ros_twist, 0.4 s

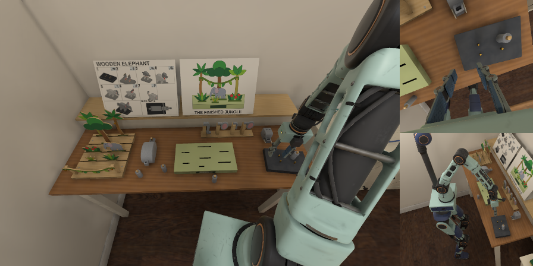R 442 -111 133, 1 0 -100, 14 -99 0, 52. Base. Camera -7 153 745, 61 15 -78, 24 -97 0

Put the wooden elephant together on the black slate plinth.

twist: {linear: {x: -0.129, y: 0.237, z: -0.018}, angular: {x: 0.00, y: 0.00, z: 0.00}}
gripper: {position: 0.052}
cmd_vel: {linear: {x: 0.000, y: 0.000}, angular: {z: 0.000}}
